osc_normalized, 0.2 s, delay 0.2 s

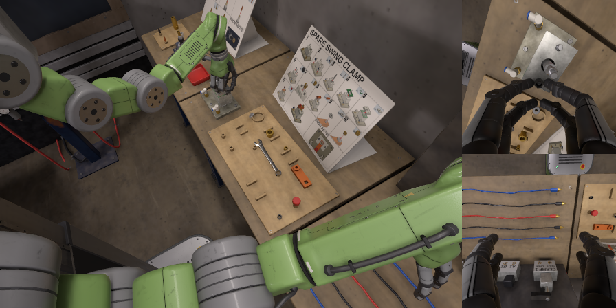R 561 -320 270, 0 0 -100, 0 100 0, 126, tips 18 -74 147, 18 74 147, -18 74 147, -18 -74 147. L 556 425 99, 0 0 -100, 89 45 0, 14, tips 19 15 146, 18 -16 146, -18 -9 144, -18 9 144. Base. Camera 299 -316 817, 15 53 -83, 88 -46 -14

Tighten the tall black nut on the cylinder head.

[0.000, 0.000, 0.000, 0.000, 0.000, 0.000, -1.00, 0.000, 0.000, 0.000, 0.000, 0.000, 0.000, 0.000, 0.000, 0.000, 0.000, 0.000, 0.000, -0.011, -0.009, 0.004, -0.001, 0.002, -0.224, 1.00, 0.002, 0.003, -0.007, 0.000, 0.011, -0.014, 0.000, 0.024, -0.017, 0.000, -0.018, -0.017, 0.000, 0.000, 0.000]
